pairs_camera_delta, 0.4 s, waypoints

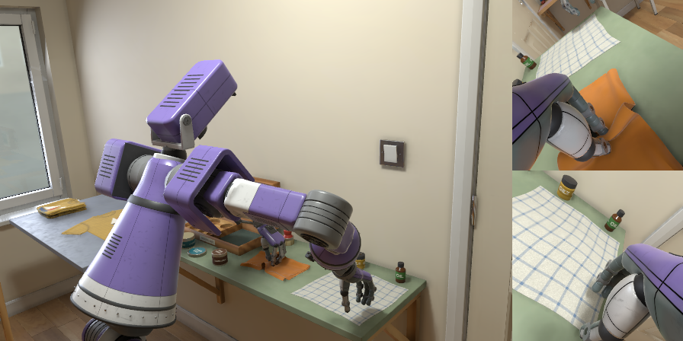R 276 374 1223, 6 97 24, 75 -21 63, 44, tips 15 17 125, 21 76 125, 4 76 125, -12 77 122. L 62 333 1583, 7 97 25, -71 -13 69, 3, tips 15 -33 125, 21 -51 126, 4 -52 126, -13 -47 121. Base. Camera 730, -6 -97 -24

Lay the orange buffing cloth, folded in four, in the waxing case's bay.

R: position x=+0 y=+0 z=+0 grip=+1 thumb thumb_x=+0 thumb_y=+0 thumb_z=+0 index index_x=+0 index_y=+0 index_z=+0 middle middle_x=+1 middle_y=-1 middle_z=+0 ring ring_x=+0 ring_y=+0 ring_z=+0 | L: position x=-3 y=-21 z=-4 rotation rx=+0.0 ry=-0.1 rz=+0.2 grip=-3 thumb thumb_x=+1 thumb_y=-20 thumb_z=-5 index index_x=-1 index_y=+8 index_z=-3 middle middle_x=+1 middle_y=+3 middle_z=-2 ring ring_x=+0 ring_y=+0 ring_z=+0 | base forward=+0 left=+0 turn_left=+0.0
